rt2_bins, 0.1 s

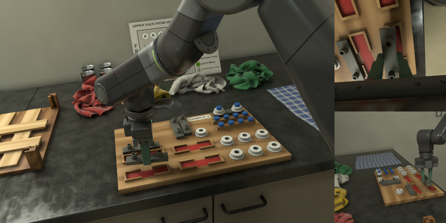R 491 425 923, 0 0 -100, -99 -10 0, 25. Base. Camera -99 319 1375, 88 6 -48, 3 -100 -8

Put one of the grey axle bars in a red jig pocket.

0 125 129 124 128 129 135 254 128 128 128
